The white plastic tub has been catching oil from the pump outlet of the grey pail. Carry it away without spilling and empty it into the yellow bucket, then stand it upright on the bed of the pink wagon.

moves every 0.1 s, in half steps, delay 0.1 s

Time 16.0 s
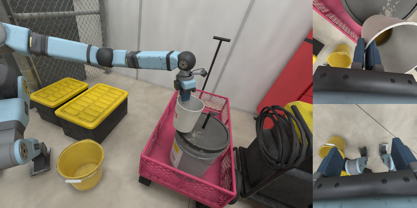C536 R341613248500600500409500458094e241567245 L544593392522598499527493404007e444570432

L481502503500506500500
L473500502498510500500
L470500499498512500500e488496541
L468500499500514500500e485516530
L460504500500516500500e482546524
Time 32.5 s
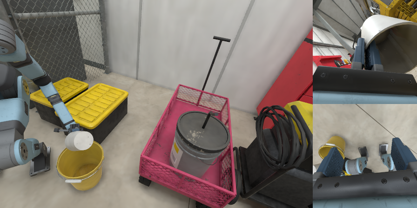C536 R341613248500600500409500458094e241566245 L399679400547436440518574435007e323634468

hold
hold
hold
hold
hold
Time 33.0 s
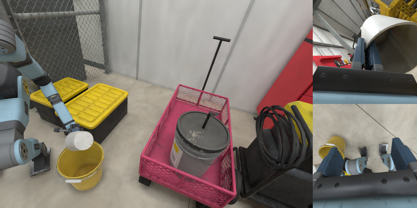C536 R341613248500600500409500458094e241566245 L399679400547436440518574435007e323634468

L505500495502500502500
L510498489505500507500
L515496484510500514500
L521498479515500521500
L526498474518500527500
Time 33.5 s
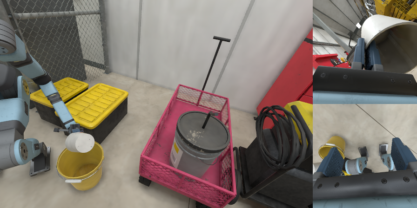C536 R341613248500600500409500458094e241566245 L402678397553445435511580441007e323632470

L526498476520500529500
L525500480522500530500e501476531
L525502482521500532500e503476531
L523504483521500532500e502478525
L523504483522500530500e503480521
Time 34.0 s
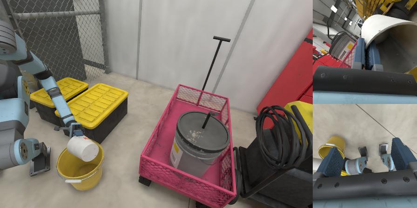C536 R341613248500600500409500458094e241567245 L409679391565477427486590459007e323626477

L525506484522500530500e507482519
L524508486521500532500e509484518
L523504483521500532500e512486516
L523498483521500532500
L523488485522500530500
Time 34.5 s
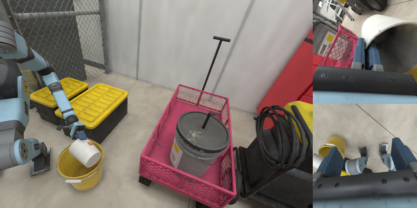C536 R341613248500600500409500458094e241566245 L416680386566513426458588478007e326622482

L522480487520500529500
L524470488519498531500
L526462490517498533500
L530456492515496533500
L533454495513496532500
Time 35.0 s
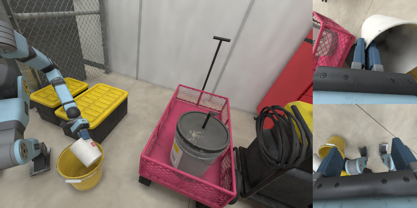C536 R341613248500600500409500458094e241566245 L423671383559545432433574491007e332620485

L537452498511494534500
L538454500511490536500e556504503
L542454501511488534500e561508495
L544458501509488534500e571504497
L546462503509486534500e578500496
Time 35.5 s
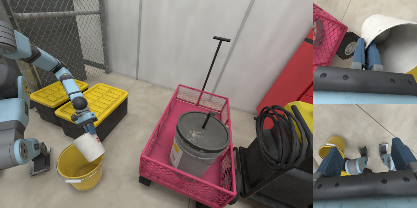C536 R341613248500600500409500458094e241567245 L434658383545569443413549491007e349620486

L548462503509486532500e580498492
L548464505509484532500
L550468506507482531500
L554472506508480530500
L554472506510478530500
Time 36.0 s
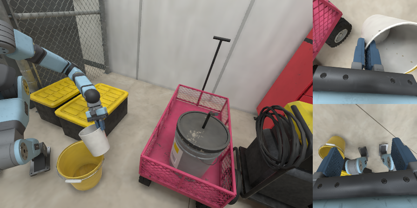C536 R341613248500600500409500458094e241567245 L448649384530585455405522479007e371618482

L553472508510476528500
L555472509510476526500
L557474509510474526500
L559476511510474524500
L561476511511472522500
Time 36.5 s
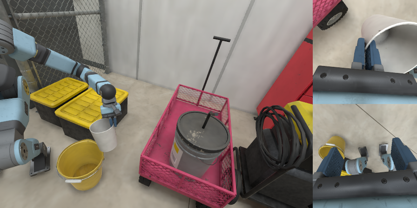C536 R341613248500600500409500458094e241567245 L463642387515594470410501457007e391615476

L563474510509470520500
L568474508508468515500
L571476509506466511500
L576476508503466507500
L578478506502464502500
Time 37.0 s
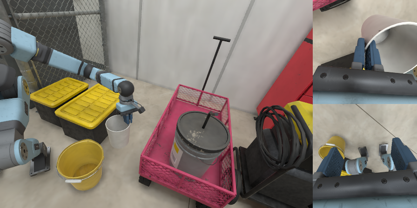C536 R341613248500600500409500458094e241566245 L482635389510597480428493431007e407609467

L580482506502462500500
L580486506500462500500
L580490504500464498500
L581494502500464498500
L581500500500462498500
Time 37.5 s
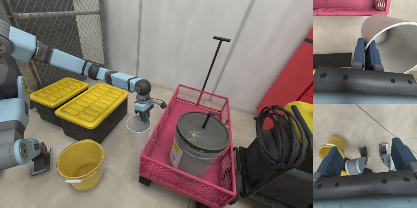C536 R341613248500600500409500458094e241566245 L505631390515598485457493410007e419604457

L581508500500464500500
L577518500500470500500
L569526499500476498500
L555536496500486498500
L541546496498494498500
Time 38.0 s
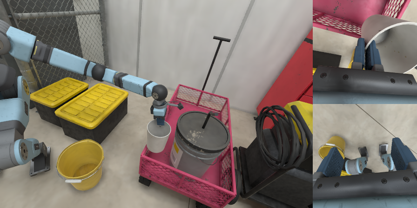C536 R341613248500600500409500458094e241566245 L524637390518598490481493402007e429599445

L525556498e508506477
L510562498500500498500
L502566498
L500568500
L500566500
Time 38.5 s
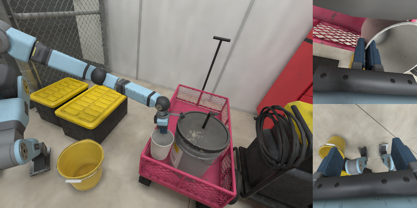C536 R341613248500600500409500458094e241566245 L528654390519598490482493402007e429603439

L498564500
L498564498
L500564500
L500564500
L500564500
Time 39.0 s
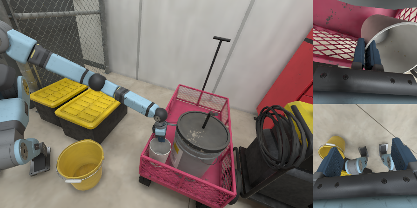C536 R341613248500600500409500458094e241566245 L528672390519598489482493402007e428609432

L498560500
L500552500
L500544500
L500536500
L500530500
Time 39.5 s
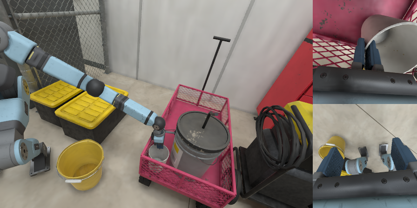C536 R341613248500600500409500458094e241566245 L528686390519598489482493402007e428613425

L500524500
L500516498
L500510500
hold
hold
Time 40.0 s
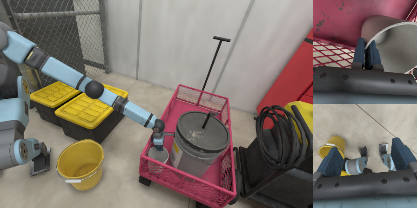C536 R341613248500600500409500458094e241566245 L528689390519598489482492402007e428613421

hold
hold
hold
hold
L500508500502500500533
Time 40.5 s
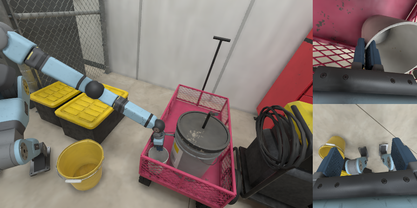C536 R341613248500600500409500458094e241566245 L528689390519598489482492402007e428613421

hold
hold
hold
hold
hold
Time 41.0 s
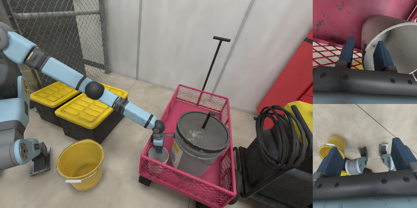C536 R341613248500600500409500458094e241566245 L528690390519598490482493402040e428613421

L500490500
L500476500
L500450500
L500424500
L494408501
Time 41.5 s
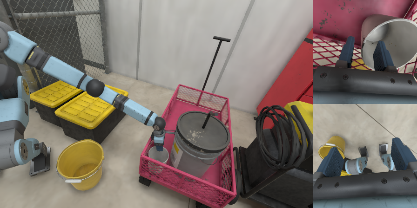C536 R341613248500600500409500458094e241566245 L528680390519598490482494402040e428611428

L488402502
L475406502
L463408502
L459422502e486476563
L467444501
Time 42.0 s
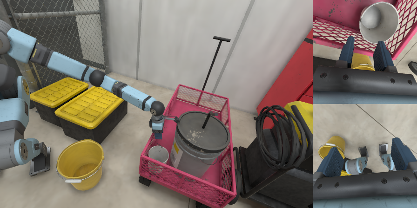C536 R341613248500600500409500458094e241566245 L520654390520598490482494402040e425605446

L482468501
L494488501
R500500500
hold
hold
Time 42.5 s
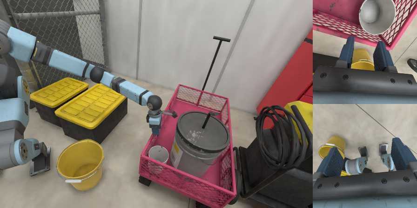C536 R341613248500600500409500458094e241566245 L518650391519598490482493402040e425604449

hold
hold
hold
hold
hold
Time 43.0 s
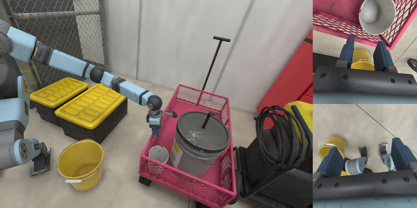C536 R341613248500600500409500458094e241566245 L518650391519598490482493402040e425604449

hold
hold
hold
hold
hold
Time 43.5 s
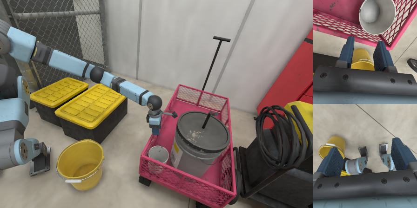C536 R341613248500600500409500458094e241566245 L518650391519598490482493402040e425604449

hold
hold
hold
hold
hold
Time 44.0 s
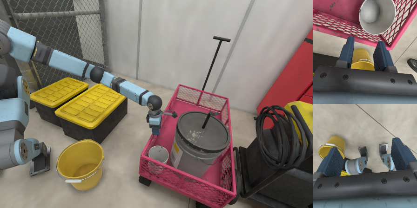C536 R341613248500600500409500458094e241566245 L518650391519598490482493402040e425604449

done
